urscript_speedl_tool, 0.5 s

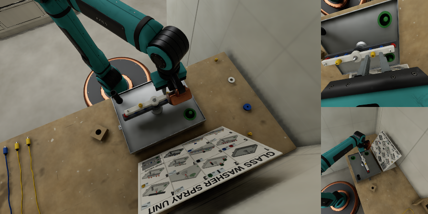R 3 533 275, 0 100 0, 92 0 40, 27. Camera 712, -5 93 36, 100 6 0

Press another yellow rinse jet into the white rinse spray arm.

speedl(in_tool([0.064, 0.164, 0.029, 0.00, 0.00, 0.00]), a=5)
rq_move(162)
